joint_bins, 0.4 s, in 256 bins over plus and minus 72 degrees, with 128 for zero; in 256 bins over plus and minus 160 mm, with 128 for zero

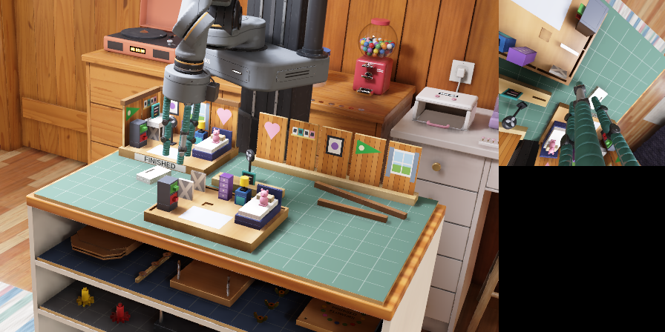R joints -26 -17 35 111 -19 42 -57, 471 283 101, 3 -8 -100, 100 9 3, 42. Torso joints 837. Base. Camera 1321 1459 681, -62 -68 -38, -76 65 7

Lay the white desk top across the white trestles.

140 133 132 146 146 98 141 154 128 128 128 128
